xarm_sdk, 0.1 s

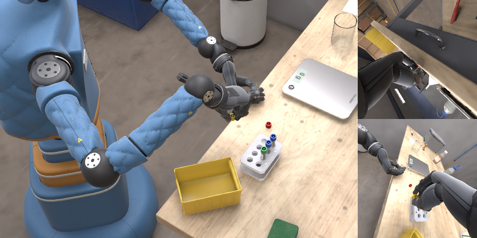R 534 -393 149, 1 0 -100, 92 39 1, 7, tips 17 35 123, 25 60 125, 6 56 125, -14 43 56. L 659 -237 30, 88 -48 -3, 46 82 33, 0, tips 27 -50 119, 25 -60 123, 6 -32 82, -13 -48 117. Camera 314 -1375 1409, 5 62 -78, 98 -17 -7
right.set_servo_cartesian([533.9, -392.8, 148.9, 179.7, 0.2, 112.7])
right.set_gripper_position(59)
right.move_thumb(16.8, 34.8, 122.9)
right.move_index(24.7, 60.3, 124.8)
right.move_middle(5.6, 55.6, 124.8)
right.move_ring(-13.5, 42.6, 56.4)
left.set_servo_cartesian([658.5, -237.0, 30.1, 95.8, 70.7, 66.9])
left.set_gripper_position(0)
left.move_thumb(27.1, -49.8, 118.8)
left.move_index(24.8, -60.5, 122.9)
left.move_middle(5.6, -32.5, 81.9)
left.move_ring(-12.7, -48.0, 117.3)

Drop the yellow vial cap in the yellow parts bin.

right.set_servo_cartesian([516.9, -415.4, 147.2, 179.7, 0.1, 103.7])
right.set_gripper_position(0)
right.move_thumb(19.1, 52.0, 116.8)
right.move_index(23.7, 49.0, 120.7)
right.move_middle(5.6, 47.9, 121.3)
right.move_ring(-13.4, 42.7, 56.3)
left.set_servo_cartesian([658.7, -236.8, 29.2, 95.7, 70.7, 66.9])
left.set_gripper_position(2)
left.move_thumb(26.5, -64.8, 110.3)
left.move_index(23.7, -47.6, 118.3)
left.move_middle(5.6, -37.8, 92.2)
left.move_ring(-11.8, -39.3, 111.5)
